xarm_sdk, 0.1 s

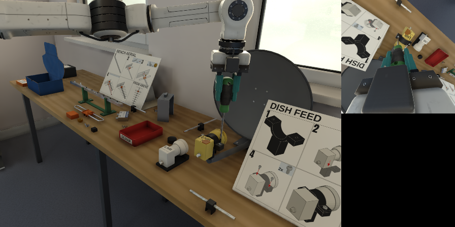R 799 -494 296, 0 0 -100, -57 82 0, 33. Base. Camera 169 -772 526, 74 55 -39, 61 -80 2
arm.set_servo_cartesian([798.7, -493.7, 295.8, -179.8, 0.1, -145.1])
arm.set_gripper_position(298)
base.move(0.0, 0.0, 0.0)

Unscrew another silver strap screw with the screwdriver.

arm.set_servo_cartesian([798.4, -493.5, 290.4, -180.1, -0.4, -115.1])
arm.set_gripper_position(0)
base.move(-0.1, 0.0, 0.0)
